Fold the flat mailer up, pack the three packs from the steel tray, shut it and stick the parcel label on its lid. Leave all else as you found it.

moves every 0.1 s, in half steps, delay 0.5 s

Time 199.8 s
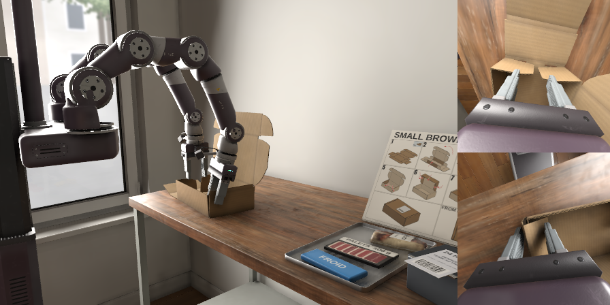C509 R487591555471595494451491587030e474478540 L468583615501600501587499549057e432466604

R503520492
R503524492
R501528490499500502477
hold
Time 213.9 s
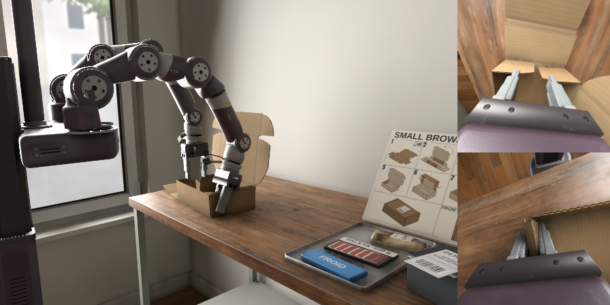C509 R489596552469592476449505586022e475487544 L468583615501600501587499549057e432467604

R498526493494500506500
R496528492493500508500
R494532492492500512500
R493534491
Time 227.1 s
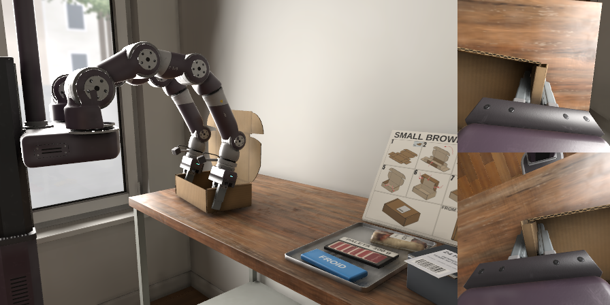C509 R485596559469593483451500587019e473484546 L454596617468593483450499587017e437485612

B503479505
B505468508
L505498491500500500500 B506458510
B506450511
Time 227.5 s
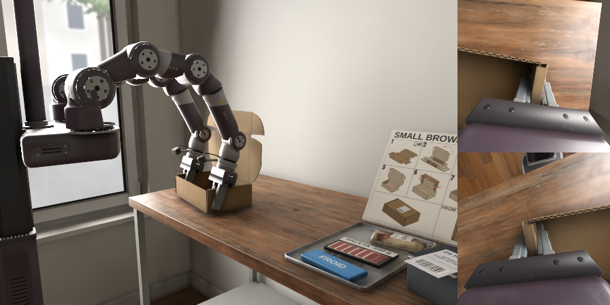C509 R485596559469593483450499587017e473484546 L454596617468593483450499587017e437485612

B507443513
B509438515
B510434516
B510431516
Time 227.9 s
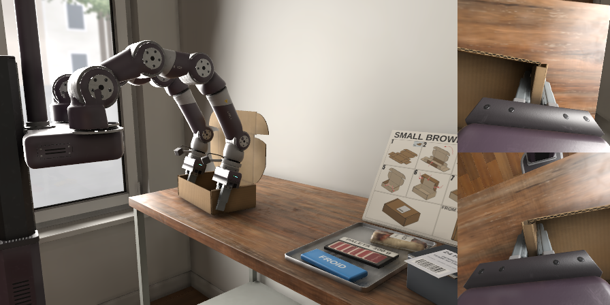C509 R490596554469593482449500586017e478484541 L459596611469593482449499586017e441485607

B510429516
B509431516
L499498497 B509434516
B508438515
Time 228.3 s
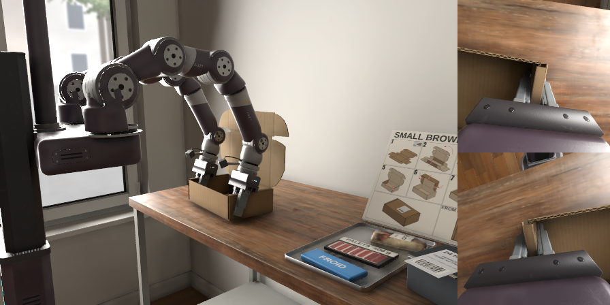C509 R505596539470593481446499584017e491484526 L471596595469593481446499584017e452485591

B508444513
B507452511
B505461509
B504470507
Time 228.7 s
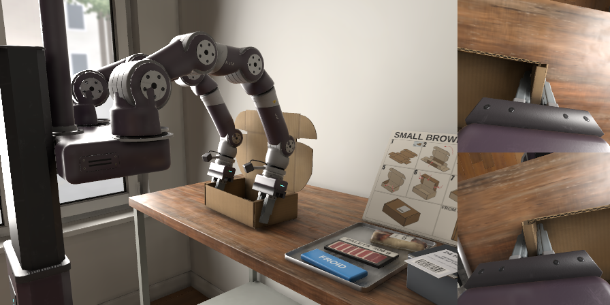C509 R523596521470593480442499581017e510484509 L486596576470593480442499581017e468485572

B502481505
B501491502
hold
hold
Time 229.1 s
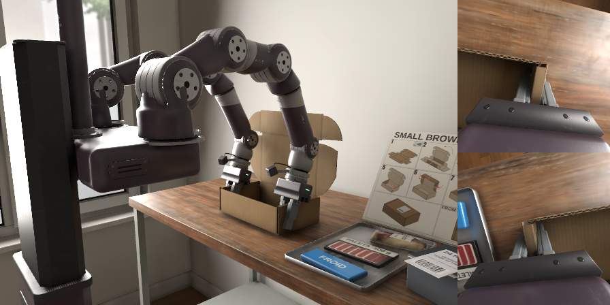C509 R537596509471593479439499579017e525484496 L499596562471593479439499579017e481485556

hold
hold
hold
R499504497 L499504497
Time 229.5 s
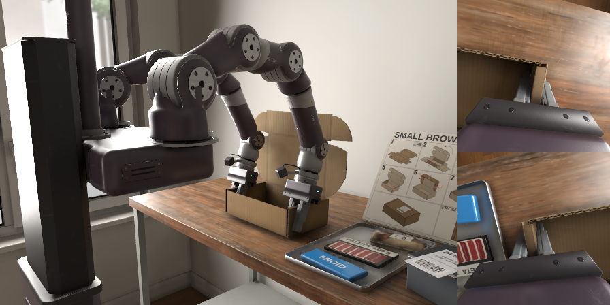C509 R542596505471593478438499578017e531484491 L503596558471593478438499578017e486485551

R498510499 L498508499
R497514501501500498500 L498512499
R496516498500500500518 L496510498500500500518
R496514498 L496506498
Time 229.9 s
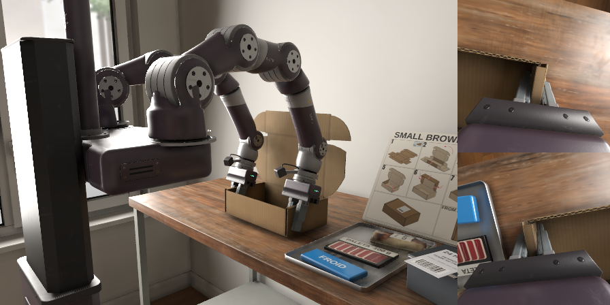C509 R541596506472593478438499578017e531484490 L502597558471593478438499578017e486485551

hold
hold
hold
hold
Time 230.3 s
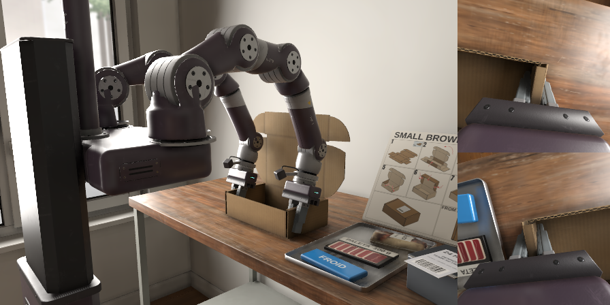C509 R542597506473594479438500578017e531485490 L503598558473594479438500579017e486486551

R501466498505500491500 L498468499506500492500
R504428500515500481500 L498432499515500481500
R502400501521498473500 L497404501521500473500
R499398493521496473526 L496400500523500469504
R505420478518482480500 L500412500526500464500
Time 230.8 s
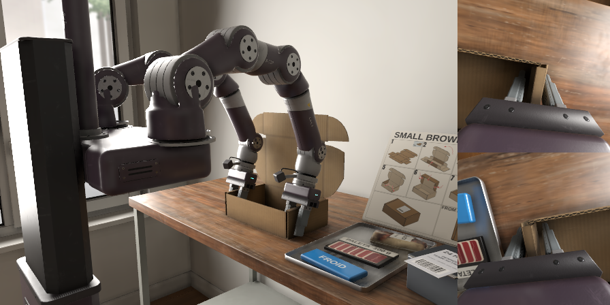C509 R541599506473594480438499578035e531486491 L502599558473594479438500579035e486486551

R515450460511466488500 L507432504529500459500
R519476447507450495500 L512452507528500456500
R522488437505442496500 L516462508528500452500
R521492432504440497500 L514466508529500450500
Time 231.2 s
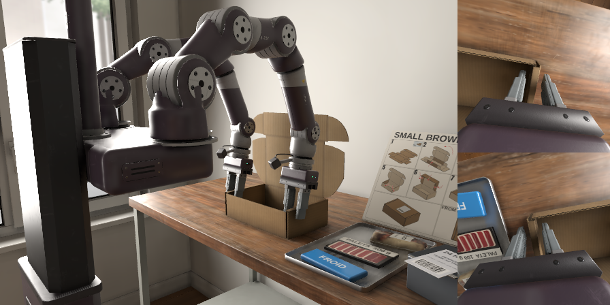C509 R543584506488599491437499578035e527470487 L503585559487599490438500578035e482470548

R516492432502440496516 L509462509529502450500
R514496431501440498500 L506460519525510457500
R516502432501440498500 L502458535521520466500
R519512431501440498500 L497458557513536480500
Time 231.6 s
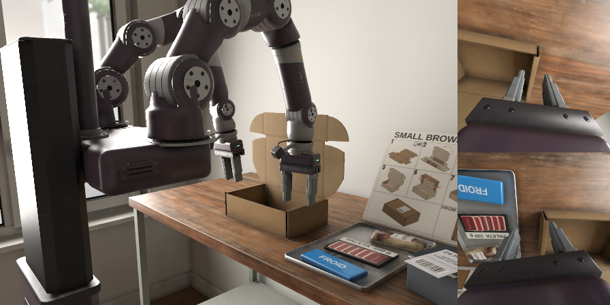C509 R546575498497600498418499558061e524456479 L504572560518598510438503579039e473452541

R515520429501440498500 L491456577507550490500
R514524428500440500500 L484456589506556497500
R514524428498440499500 L480458589507558499500
R515526426498440499500 L480456584509558500500
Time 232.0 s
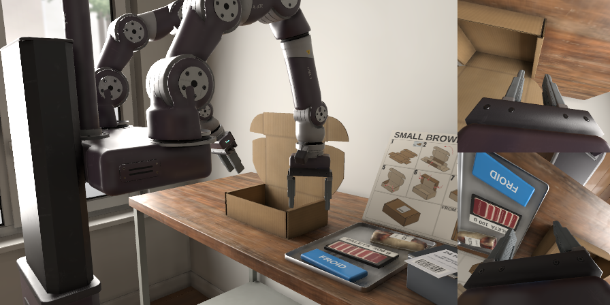C509 R550574483499600500402499518077e527453470 L506564563548584526444507582039e468448540

R514526431498442499500 L484460577508558502500
R509518453498462499500 L496468562505558503500
L510478544504558505500
L522486527503560506500
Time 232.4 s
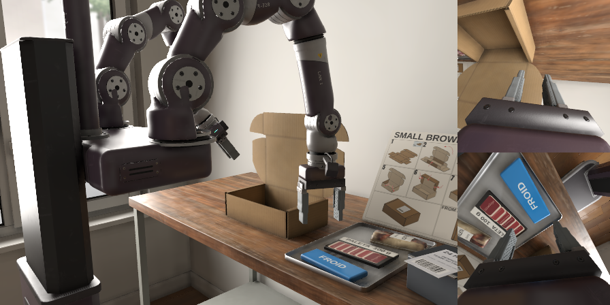C509 R553578469499600501403500475077e532455460 L504555579561578511476505597039e456445553

L528490520502558508500
L532490517502558508500
L533490515502558508500
L533490515502558508500
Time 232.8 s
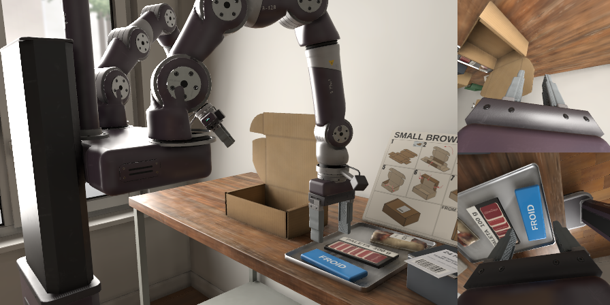C509 R556583458500600500417500445077e537458452 L502548594560579489517500599039e448445564

L529490518502552508500
L517494511502534505500
hold
L500498496499502497500
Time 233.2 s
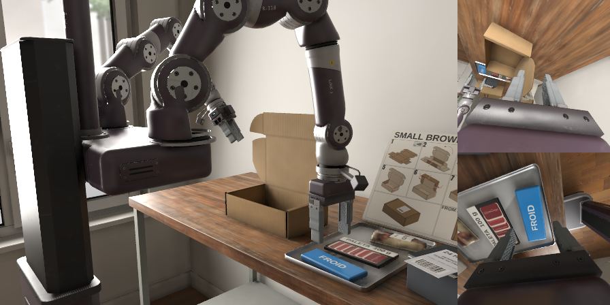C509 R556583458500600500416500445077e537459452 L510545599544583465560501580039e455457571

hold
hold
L500498500
hold
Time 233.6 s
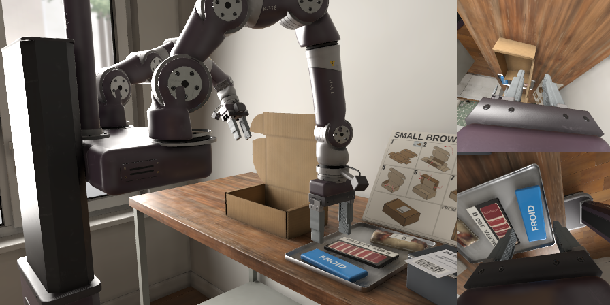C509 R556583458500600500416500445077e537459452 L513544602530585457578504562039e460469574

hold
hold
hold
L495498497
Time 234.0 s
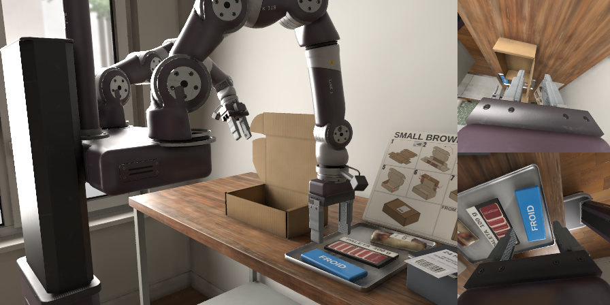C509 R556583458500600500416500445077e537459452 L514544601530585456579504562039e461469574

R497496496 L493496496
hold
hold
hold
hold
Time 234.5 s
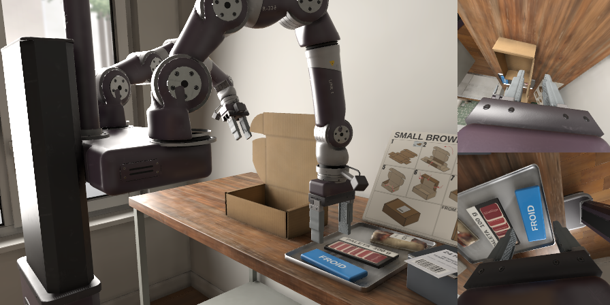C509 R556583458500600500416500445077e537459452 L514544602531585456578504562039e461469574

R503544499502500501493
R506584497
R505582496
R504550497501502498494
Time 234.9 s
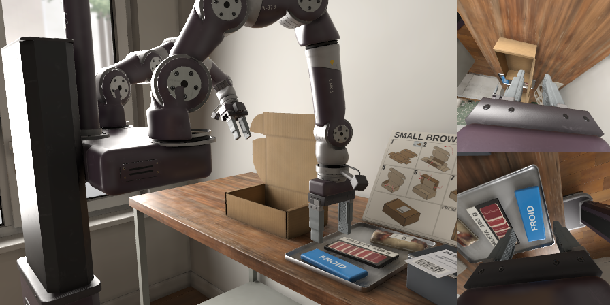C509 R556582457500600500416500445077e537458452 L513544601531585456578503562039e460468574

R504524502 L496498498
R506508506499500497500
R504506505
R502510501
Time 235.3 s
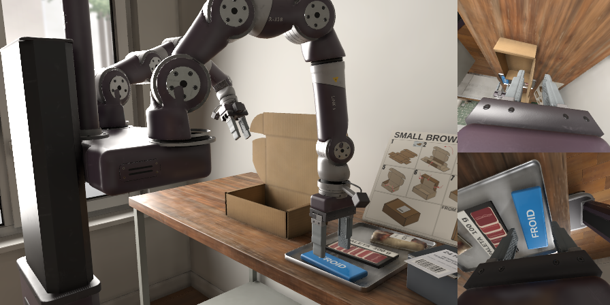C509 R557593457499600500416499445070e541466452 L513544602531585456578503562039e460468574

R500510500
hold
hold
hold
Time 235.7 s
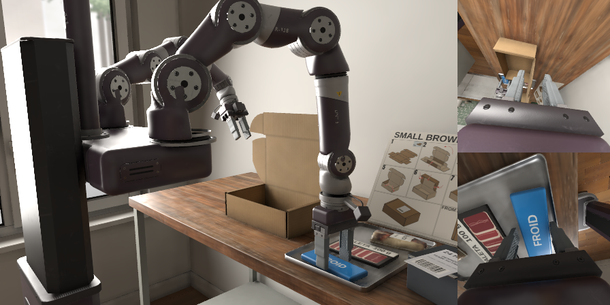C509 R558598458500600500416500446064e544473453 L513544601531585457578503562039e460468574

R499498497501500498497
hold
R499496497500500500497
hold
R499498497500500500497
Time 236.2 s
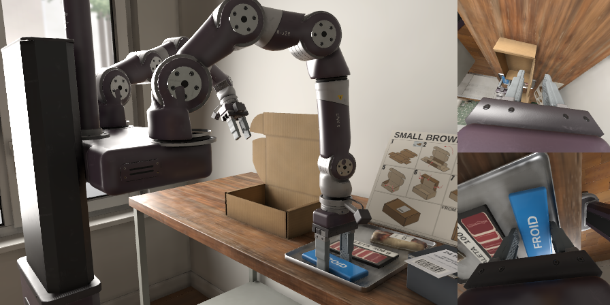C509 R558600458500600500416500446064e544475454 L513544601531585456578504562039e460468574

hold
hold
hold
hold
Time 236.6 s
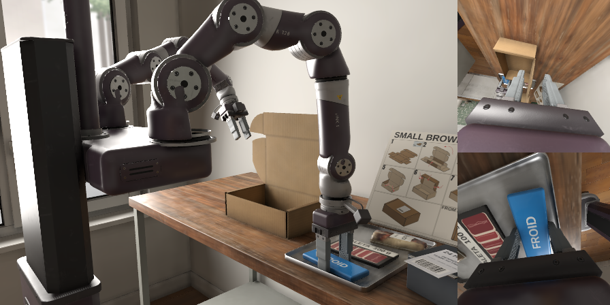C509 R558600458500600500416500445058e544474453 L513544601531585456578504562039e460468574

R498496499
R498476499
R501452503
R504436518500498500500
R507432538500496500500
R511430560500492500500
R516430576500490500500
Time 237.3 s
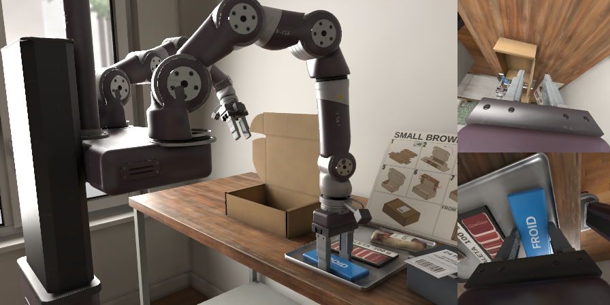C509 R558600458500600500416500446058e544474453 L513544602531585456578504562039e460468574

R518432585502490501500
R515436587502492501500
R500450589502494501500
R481468590500494500500
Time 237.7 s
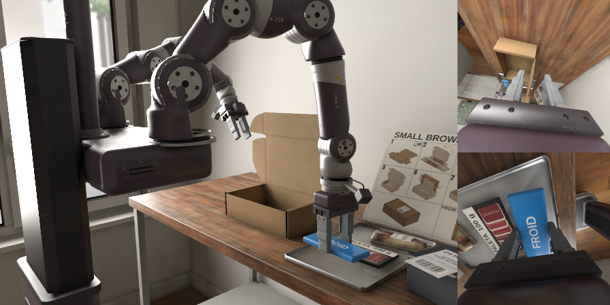C509 R559588462501600500417501444058e540464455 L513544601531585456578503562039e460468574

R462486593
R449498595
R444504597
R442504596
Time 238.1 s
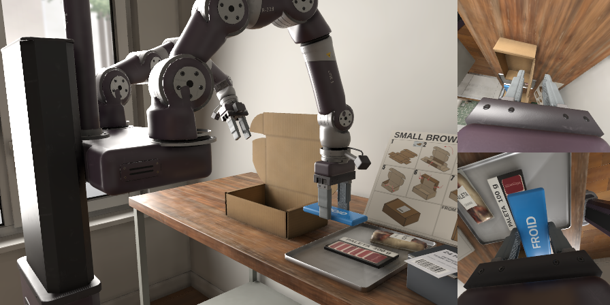C509 R563575478501600500421501439058e533455463 L513544602531585456578504562039e460468574

R442504596
R442504596
R442504596
R444504597
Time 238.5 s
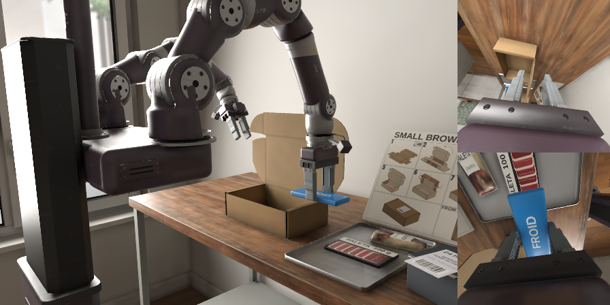C509 R556571498501600500422500437058e527454474 L513544602531585456578503562039e460468574

R444504597
R446504589
R463502557
hold
